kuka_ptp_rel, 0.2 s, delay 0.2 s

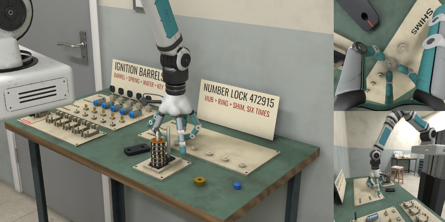R joints -11 59 95 0 26 22, 586 101 18, 0 0 -100, 98 -20 0, 43, tips 0 -29 132, 113 -36 129, 17 24 132, -18 24 132, -113 -37 129. Torso joints 869. Base. Camera -225 -894 593, 58 74 -35, 78 -62 -1

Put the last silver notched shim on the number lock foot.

PTP_REL {A1 0.71, A2 0.75, A3 -1.02, A4 0.01, A5 0.27, A6 -0.72}
